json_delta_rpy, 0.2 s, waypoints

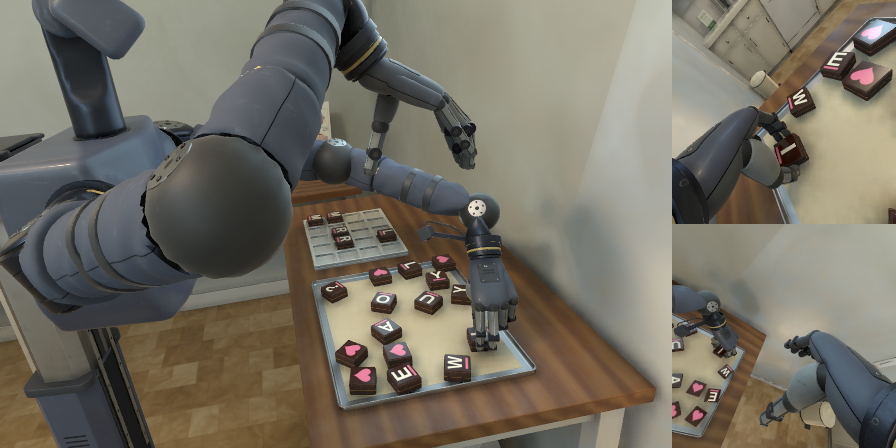R 489 -141 407, 0 0 -100, 100 0 0, 96, tips 15 -12 123, 21 106 124, 4 106 125, -13 107 122, -28 104 102. L 621 -18 28, 0 0 -100, 10 100 0, 45, tips 15 -17 124, 24 -77 125, 7 -77 125, -10 -40 66, -22 -39 59. Camera 374 -742 601, 1 91 -41, 99 -5 -10

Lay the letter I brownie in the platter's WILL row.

{"right": {"position": {"x": -0.2, "y": 0.1, "z": 0.1}}, "left": {"position": {"x": 0.2, "y": -0.1, "z": -2.2}, "rotation": {"roll": 0.0, "pitch": -0.1, "yaw": 0.0}, "grip": 0.27, "thumb": {"thumb_x": -0.1, "thumb_y": -2.5, "thumb_z": 0.0}, "index": {"index_x": 0.0, "index_y": 4.4, "index_z": 0.2}, "middle": {"middle_x": 0.0, "middle_y": 3.1, "middle_z": 0.0}, "ring": {"ring_x": 0.0, "ring_y": 0.1, "ring_z": 0.0}, "little": {"little_x": 0.8, "little_y": 0.0, "little_z": -0.6}}}
